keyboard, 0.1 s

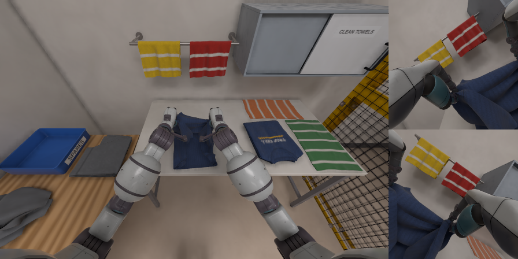R 107 547 609, -1 76 65, 0 -65 76, 0, tips 23 44 154, 32 63 155, 3 60 154. L -120 545 609, -1 76 65, 0 65 -76, 0, tips 21 -44 153, 29 -65 156, 4 -59 154. Base. Head 0 46. Camera 764, 0 72 69, 100 0 0

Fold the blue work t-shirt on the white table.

R> d1 f9 s13 L> d2 f9 s13
